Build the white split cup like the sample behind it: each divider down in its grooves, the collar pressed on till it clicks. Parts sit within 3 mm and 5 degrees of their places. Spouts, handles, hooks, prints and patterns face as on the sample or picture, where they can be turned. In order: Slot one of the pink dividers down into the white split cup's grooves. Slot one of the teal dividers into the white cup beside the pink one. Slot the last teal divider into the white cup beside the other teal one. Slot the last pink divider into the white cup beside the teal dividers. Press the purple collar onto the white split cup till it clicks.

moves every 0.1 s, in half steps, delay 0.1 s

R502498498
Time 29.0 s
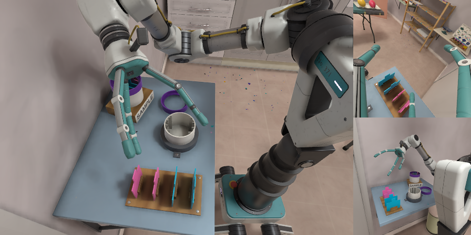C552 R489583299539549422409511461175t500404700i583548700m417548700e504604411

hold
R498498498 B498500500
R496498496 B496500500
R492498497 B495500500
R488498497 B494500500
R480500498 B492500500
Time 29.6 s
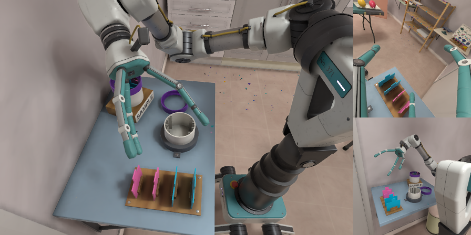C552 R489582299539549422409511461175t500404700i583548700m417548700e506604411

R478498498 B490500500
R476498498 B489500500
R472498498 B488500500
R468498499 B486500500
R464498499 B485500500
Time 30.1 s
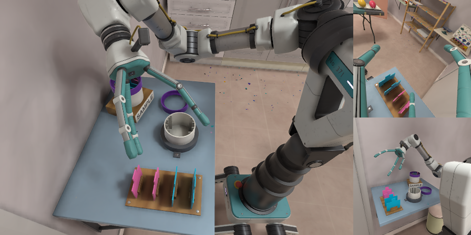C552 R489583299539549422409511461175t500404700i583548700m417548700e510603409

R464496497 B485500500
R462498497 B485500500
R458500498 B484500500
R458498498 B483500500
R458496498 B483500500
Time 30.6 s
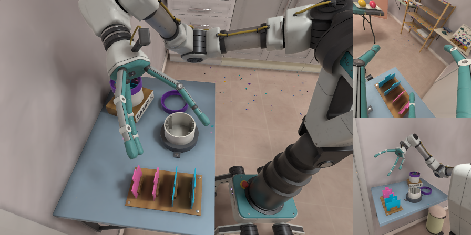C552 R490583299539549422409511461175t500404700i583548700m417548700e516600406

R458498498 B484500500
R458498498 B484500500
R460498499 B484500500
R462496499 B485500500
R464498499 B486500500
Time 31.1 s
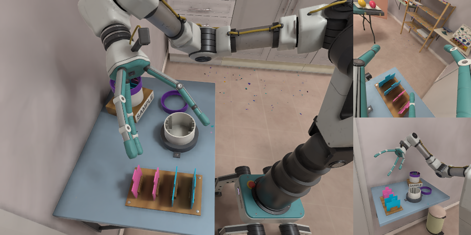C552 R490582299539549422409511461175t500404700i583548700m417548700e524596402

R464500497 B486500500
R468498497 B487500500
R472496498 B489500500
R474498498 B490500500
R476500498 B491500500
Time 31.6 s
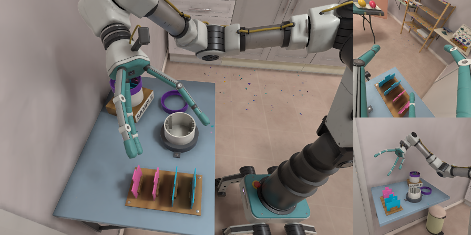C552 R489583299539549422409511461175t500404700i583548700m417548700e528593399

R482498498 B493500500
R486498497 B495500500
R490498499 B496500500
R496498498
R500498498
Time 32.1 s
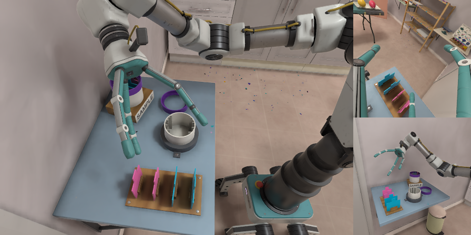C552 R489583299539549422409511461175t500404700i583548700m417548700e530590396

hold
hold
hold
R502500498499494510500t500501500i499499500m501499500
R502504498496488524500t500507500i494497500m506497500
R500508496492476543500t500512500i490494500m510494500
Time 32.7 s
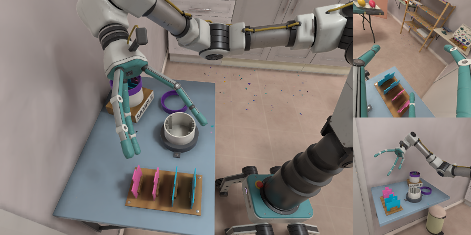C552 R488583299539549422409510461175t500404700i583548700m417548700e530590396

R500512496489468559500t500511500i490495500m510495500
R500514496488460571500t500511500i491495500m509495500
R500516496488456577500t500511500i491495500m510495500
R502516496489452579500t500511500i491494500m509494500
R500518496491452579500t500511500i491494500m509494500
